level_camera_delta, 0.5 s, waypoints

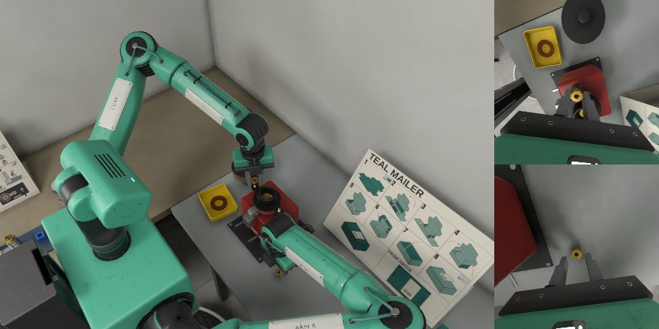R 39 1099 538, 0 100 0, 60 0 -80, 35. L -24 949 750, 1 100 0, 99 -1 13, 23. Base. Camera 1142, -4 76 65, 100 5 0

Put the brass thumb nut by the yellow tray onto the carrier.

R500500499501501500500 L500506500500481500477 B500500500
